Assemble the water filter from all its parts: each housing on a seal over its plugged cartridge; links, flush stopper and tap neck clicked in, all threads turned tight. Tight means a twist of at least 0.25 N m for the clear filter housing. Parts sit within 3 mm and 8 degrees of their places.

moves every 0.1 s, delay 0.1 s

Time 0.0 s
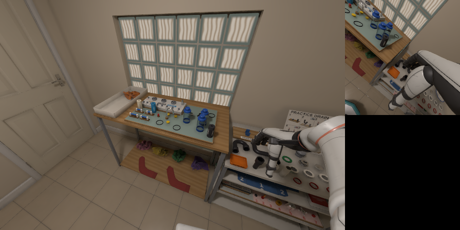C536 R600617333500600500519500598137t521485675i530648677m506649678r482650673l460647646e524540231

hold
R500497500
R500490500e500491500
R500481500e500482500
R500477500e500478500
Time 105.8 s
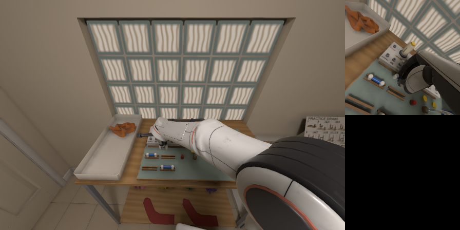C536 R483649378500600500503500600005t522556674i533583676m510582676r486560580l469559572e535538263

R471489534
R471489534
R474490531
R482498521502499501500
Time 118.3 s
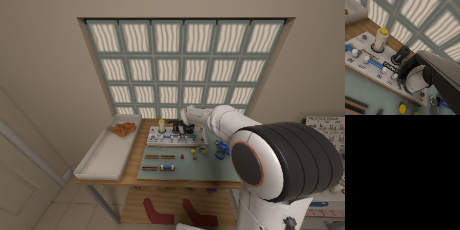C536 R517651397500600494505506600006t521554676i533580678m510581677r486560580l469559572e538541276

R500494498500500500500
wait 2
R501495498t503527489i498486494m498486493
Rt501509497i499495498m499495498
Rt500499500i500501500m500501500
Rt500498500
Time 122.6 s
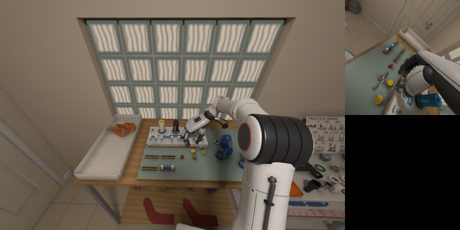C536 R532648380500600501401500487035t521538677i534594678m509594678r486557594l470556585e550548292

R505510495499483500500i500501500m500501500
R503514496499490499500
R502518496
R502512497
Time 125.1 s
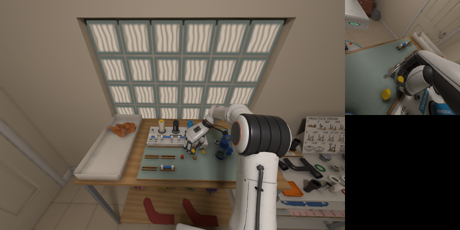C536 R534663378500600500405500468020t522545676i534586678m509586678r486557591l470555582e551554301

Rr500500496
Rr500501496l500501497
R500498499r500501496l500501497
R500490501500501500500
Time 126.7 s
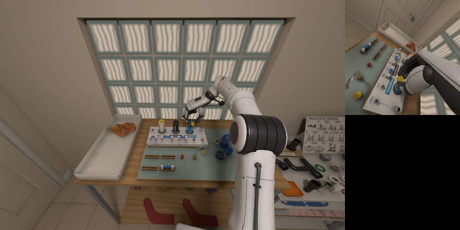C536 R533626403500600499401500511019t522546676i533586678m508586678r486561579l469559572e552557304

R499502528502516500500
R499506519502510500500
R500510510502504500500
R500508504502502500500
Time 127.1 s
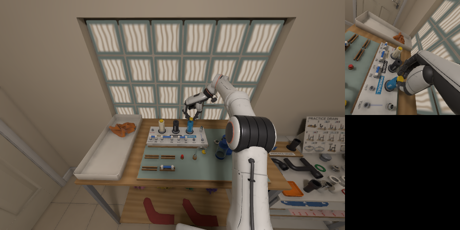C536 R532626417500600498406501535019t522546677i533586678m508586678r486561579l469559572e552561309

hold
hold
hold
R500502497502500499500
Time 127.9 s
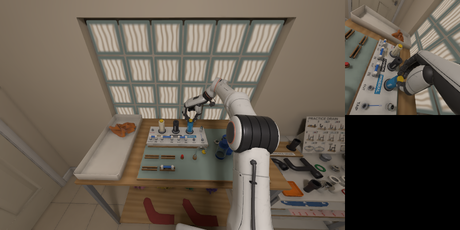C536 R532631418502600503407500537019t522546677i533586678m508586678r486561579l469559572e551559306

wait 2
R501501499t500507498i500497499m500496498
R501500499t501500500i500499500m500499500
Rt500499500i500501500m500501500
R501499499t500499500i500502500m500502500
Rt500498500i500503500m500503500
R501498499t500497500i500503500m500503500
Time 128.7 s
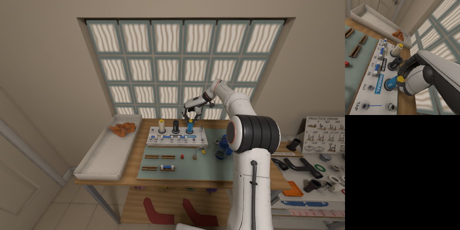C536 R532631418502600503407500537023t522544677i534587678m508588678r486561579l469559572e551558306

Rt500495500i500505500m500505500r500498505l501498504
Rl500498504
Rt500498500r500497510l501497508
Rl501498506
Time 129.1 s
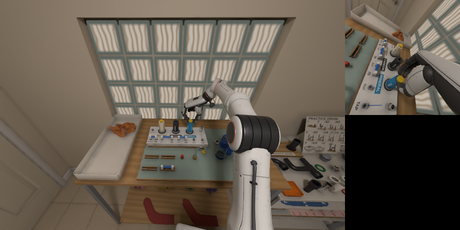C536 R532631418502600503407500537030t522540677i534592678m508592678r486560582l469558574e551558306

R500497499r500500505l500500505
R497489500499500500500r500500503l500500502
R494482503m501500500r500500503l500500503
R486487508499500501500
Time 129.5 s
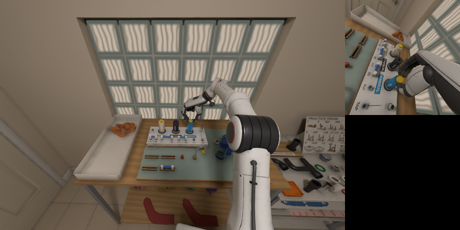C536 R532629418502600503407501537033t522539677i534593678m508593678r486558590l469556582e551559307

R480498512498500502500r500499502l501500502
R485506509l501500501
R495509502
R501509498
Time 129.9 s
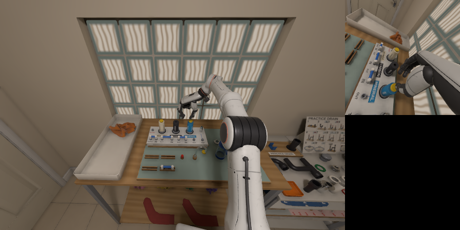C536 R525628422500600500407500537033t522539677i534593678m509593678r486557593l470556584e549564312

R502512498
R502514499
R502517499t499496501
R501521499t499495501
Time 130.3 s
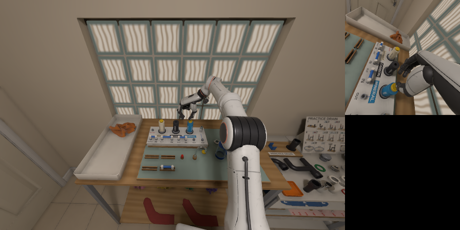C536 R525629422501600501407500537029t522543676i534593678m509593678r486557594l470556585e549563312

R501523499t499494502
R501523499
Rt500494502
Rt500493502
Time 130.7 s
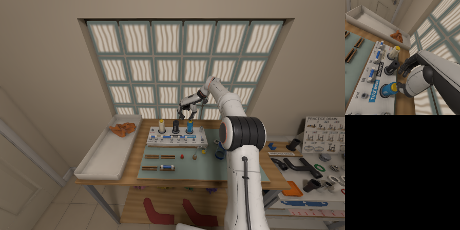C536 R525630423502600501407502537030t521543675i534593678m509593678r486557594l470556585e549563313

Rt500492503
R501521500t500492503
R501512500t500491503
R502501499
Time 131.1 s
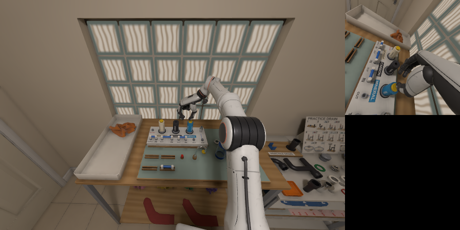C536 R525630423502600500407502537030t521542676i534593678m509593678r486557594l470556585e549564313

R505486494t501491502
R511474485
R518482471t501502499
R523503460t500505499
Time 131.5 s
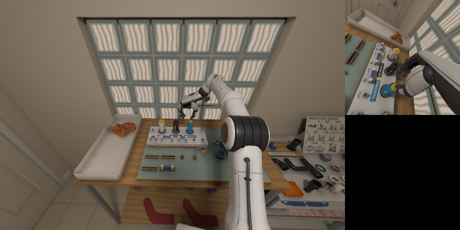C536 R527624419501600500407501537039t521533678i534593678m509593678r486557594l470556585e550561309

R525517457
R525520458t500502499i500501500m500501500
R525525459
R523528460
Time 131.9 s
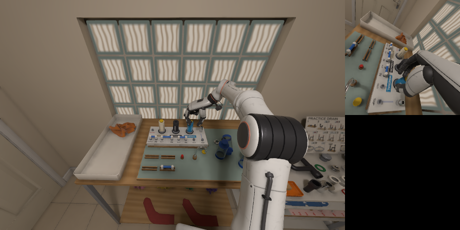C536 R537629402500600502407499537035t521538677i534593678m509594678r486557594l470556585e552549294

R522532462
R521533464i500501500m500501500
R520534466
R518532468
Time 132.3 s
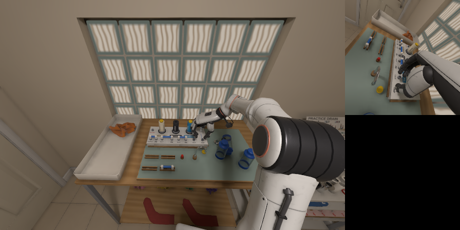C536 R546643386499600501407499537035t522538677i534594678m509594678r486557594l470556585e554545284

R513528477
R507522488
R502513496
hold
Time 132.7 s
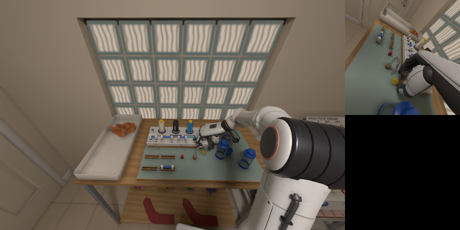C536 R552655377499600501407499536036t522538677i534595678m509595678r486557594l470556585e556544283

hold
hold
R500506498m500499500
R500513496500500499500t500502500i500498500m500498500
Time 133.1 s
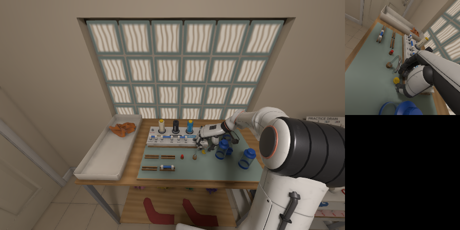C536 R552656377500600501407499536036t522538677i534595678m509595678r486557594l470556585e556544283

R500515497t500504500i499499500
R500513498t500502500i500498500
R500508499t500503499m499497499
Rt500499500m499500500
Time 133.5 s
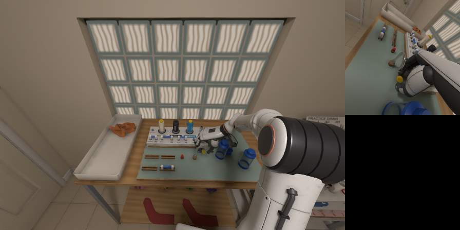C536 R552663376500600500407500536032t522541676i533594678m509593678r486557594l470556585e556545285

hold
Rt499500500i500498500m500498500
Rt500504500i500496500m501495500
Ri500495500
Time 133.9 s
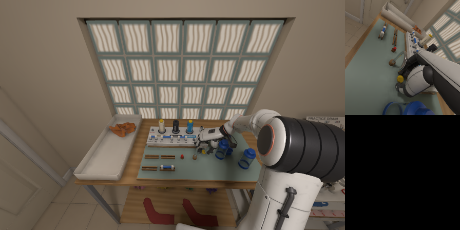C536 R552663376500600500407500536030t521541676i534592678m509592678r486557594l470556585e556545285

Ri500495500m500495500
Rt500503500i500495500m500495500
Rt500498500i500495500m500495500
Rt499500500i499500500m500499500
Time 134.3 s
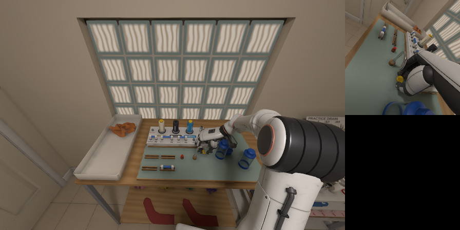C536 R552663376500600500407500536022t522544677i534586678m509586678r486557594l470556585e556545285

Rt500507498i499498499m500498498r500501499l500500499
Rt501514497i499497499m499497498r500500496l501500496
Rt502516496i499494498m499494497
Rr500500496l501501496
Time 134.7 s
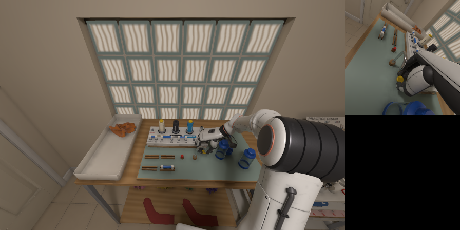C536 R552663376500600500407500536020t521545676i534586678m509586678r486557592l470556583e556545285

Rt501514496i499492497m500493497r500500496l501501496
Rm500493498r499500496
Rt501509498i499495499m500496499r499501496l500501497
Rr500501496l500501497
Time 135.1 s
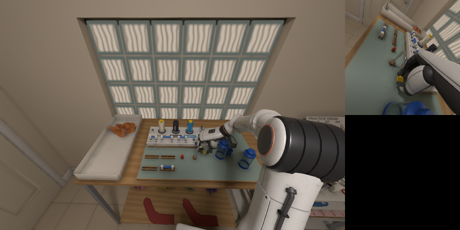C536 R552663376500600500407500536019t522545676i534585677m509585677r486557586l470557578e556545285

R500497499r500501496l500501497
R500488499r500501496l500501497
R498476501
R491467508500505500500t500510497r499502498l500501498
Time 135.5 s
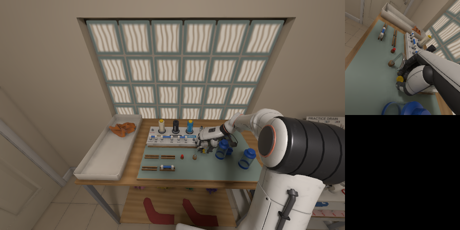C536 R552660376500600501407500536019t522545676i533586678m509585678r486558582l469558574e556545284

R483463516499510500500
R477462521500513500500t500512497i499494498m500495498r499502499l500501499
R474462523500514500500t501513497r500502499
R474462523500514500500t501514496i499493498m500494498
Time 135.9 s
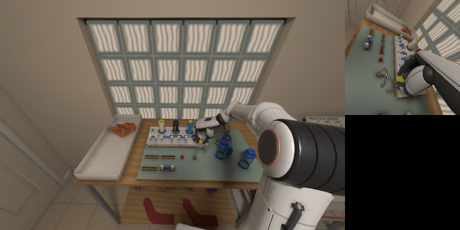C536 R544644384501600500414501550019t521545676i533585678m509585678r485560580l469559573e552542279

R474463524501514500500
R472467526502516500500
R470472528501517500500
R468480529501517500500
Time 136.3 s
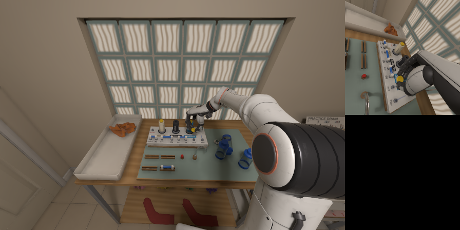C536 R532629395501600499428501569019t521546676i534586678m509585678r486561580l469560572e548541277

R468488529502517500500
R468495529502517500500
R468499529502518500500
R469502528502518500500
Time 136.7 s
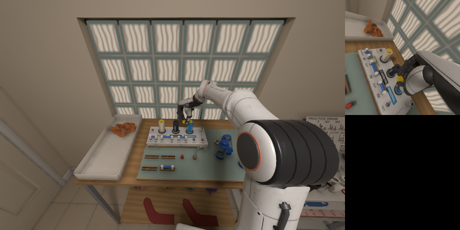C536 R517624409501600499449502586019t521546676i534586678m509585678r486561580l469560572e543543281

R472504525502516500500
R481508517501510500500
R490511509501505499500
R498508503
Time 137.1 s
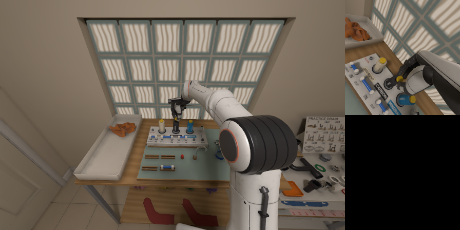C536 R507627418501600498467502594019t521546676i534586678m509585678r486561580l469560572e538546288

R500503499
hold
hold
R500501500499500501500
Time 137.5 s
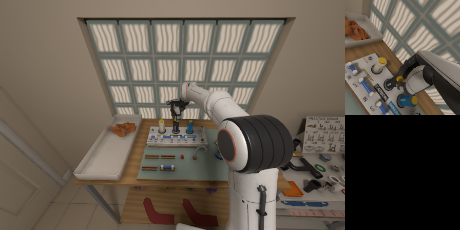C536 R506628419501600500468501595019t521546676i534586678m509585678r486561580l469560572e537546289

R500502501497500501500
R500502501496500500500
R500502500496500500500
R500504499
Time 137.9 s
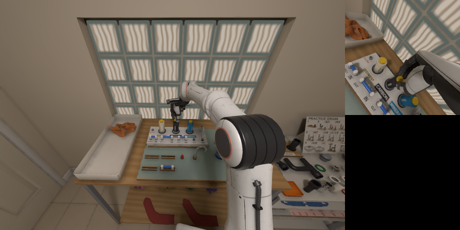C536 R506630419501600495468505595019t521546676i534586678m509585678r486561580l469560572e537548291

R501506499
R501505499
hold
hold
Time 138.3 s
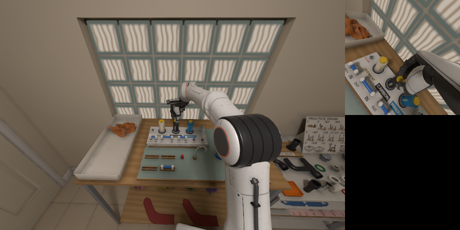C536 R506631420501600494468506594019t521546676i534585678m509585678r486561580l469560572e537549293

R501501498t501507498i499497499m500497499
Rt500501500i500501500m500500501
R501500499t500499500m500501500
Rt500498500i500502500m500502500
R501499498t500498500i500502500m500503500
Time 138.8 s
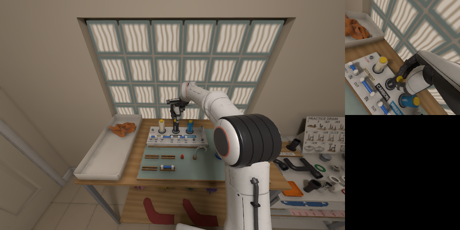C536 R506631420501600494468506594022t521544677i534587678m509586678r486561580l469560572e537549293

Rt500498500i500503500m500503500
Rt500495500i500506500m500507500r500499502l501497503
Rt500497500i500505500r500497509l500498504
Rm500504500r500499507l501497508
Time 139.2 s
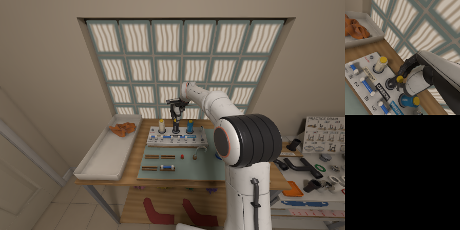C536 R506631419501600494468506594030t521540677i534591678m509591678r486560581l469558574e537549293

Rr500499504l500500505
R501497499r500500503l501499503
R500489502l501500502
R499481506502500500500r500500503l501500502
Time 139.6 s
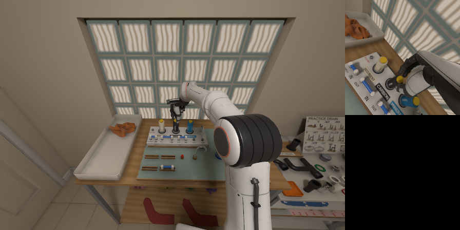C536 R506630419501600494468506594033t521539676i534593678m509594678r486558588l469556580e537549293

R497486515504500500500r500500503l500500502
R496497521506500501500r500500503l500500503
R497506515
R500509504r500499502
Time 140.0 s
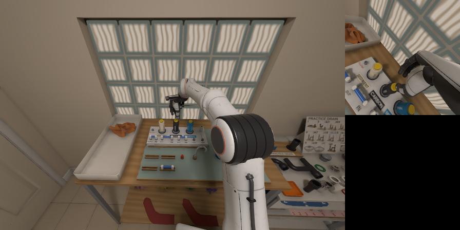C536 R504627427500600499468501595033t521539676i534594678m509594678r486558592l469556583e536550296

R501509499l501499501
R501511498501500500500r500499501
R501513498
R501516498t500498501
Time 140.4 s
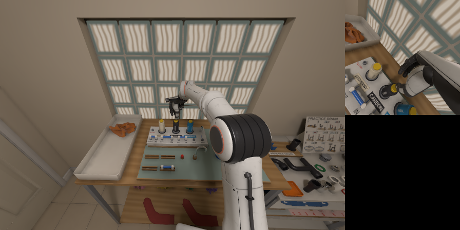C536 R504629428500600500468500595032t521541676i534594678m509594678r486557593l470555585e536551297

R501520499
R501522499
R501523498
Rt501498501
hold
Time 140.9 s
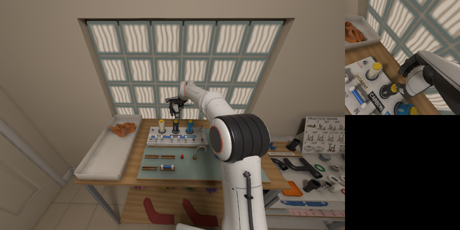C536 R504630428500600500468500595032t521541676i534594678m509594678r486557594l470555585e536552298

Rt501497502
R500521499t501496502
R500512499
R500500498
R499484493t501495502
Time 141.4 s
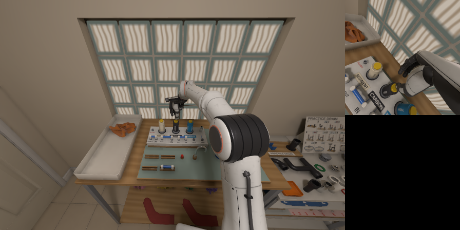C536 R504629428501600499468501595032t521541677i534594678m509594678r486557594l470555585e536552298

R498470484502502500500t501497501i500499500m500499500
R497476467502504500500t500502500
R495496453501506500500t499504499i500498500m500498500
R493507447500507500500i500499500
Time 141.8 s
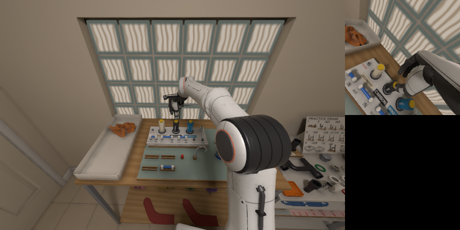C536 R503621418500600501472499596034t522538678i534593678m509593678r486557594l470555585e536546289

R493508447499506500500t499503499i500499500
R493510447499506500500i500499500
R493513448499506500500m500499500
R493515448499506499500t500501500i500499500
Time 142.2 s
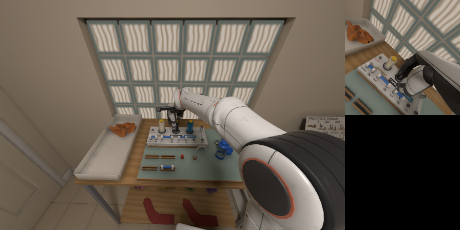C536 R499626395500600502482498598029t521542677i534591678m509592678r486557594l470555585e538539268

R493517449498506499500
R493519450498506500500t500501500i500499500m500499500
R494522450498506500500t500501500
R494523452498505499500t500501500i500499500m500499500
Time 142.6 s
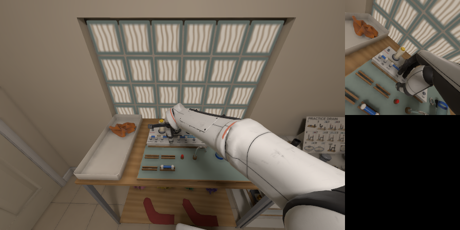C536 R496634374500600502491498600027t521542677i534590678m509591678r486557594l470555585e542536252

R494524453498505499500t500501500
R494525453498506500500t500501500i500499500m500499500
R495524457498506500500i500499500
R497523470
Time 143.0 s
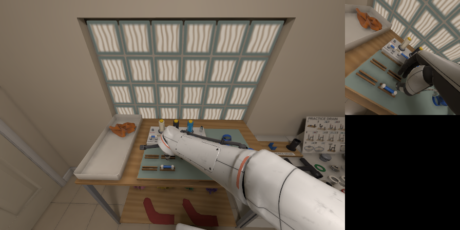C536 R493644353500600501500499600025t521544677i534589678m509590678r486557594l470555585e548537242

R499521485499501500500
R500513494
hold
hold
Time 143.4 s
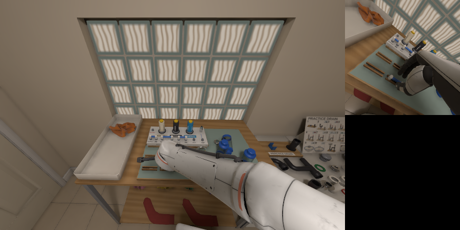C536 R492651347500600501502499600024t521544677i534589678m509589678r486557594l470555585e550537240

hold
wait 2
R501500500
R501500501
hold
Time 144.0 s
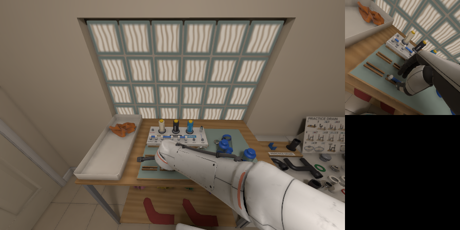C536 R492651347500600501502499600024t521544677i534589678m509589678r486557594l470555585e549537241

hold
hold
R501509500500501500500t500501500i500499500m500499500
R501517501t500503500i500498500m500498500
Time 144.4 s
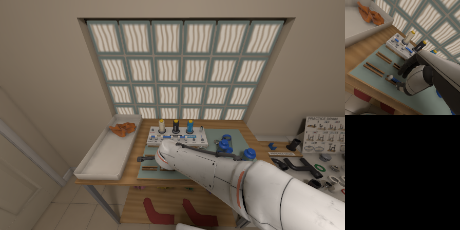C536 R492651348500600501502499600024t521544677i534589678m509589678r486557594l470555585e549537241

R501520501t500507498i500496499m500497499r500500499l500500499
R501516500t500502500i500499500m500498500r500500501l500501500
R501509499l500500501
R501502499r500500501l500500501
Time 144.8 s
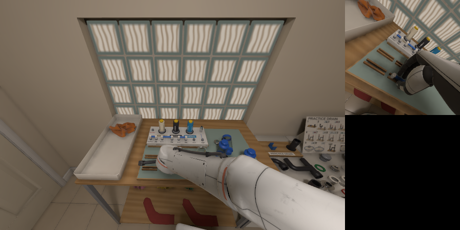C536 R492660348500600500503500600017t521548676i534586678m509587678r486557594l470556584e546536246

Rt500499500
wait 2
Rt500505500i500495500m500495500
R501500500
Ri500494500m500494500
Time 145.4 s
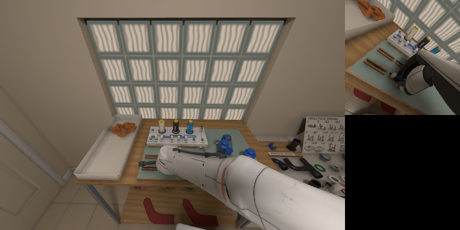C536 R492660348500600501503499600018t521547677i534586678m509586678r486557594l470555585e546536246

Rt500504500i500494500m500494500
Rt500499500i500494500m500499500
Rt501514496i499494498m500494497r500500498l501500498
Rt503529489i497488494m499488493r500500496l501500496
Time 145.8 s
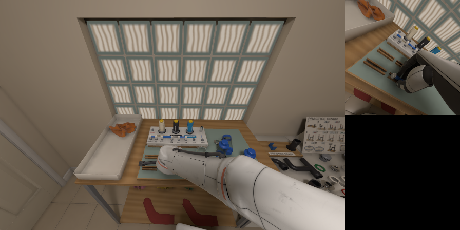C536 R492660348500600501503499600009t521550677i534580679m509580679r486557594l470555585e546536246

Rt505540482i496483492m499483491r500500496
Rr500500496l501501496
Rt505538483i496481492m499482491r500500496l501501496
Rr500500496
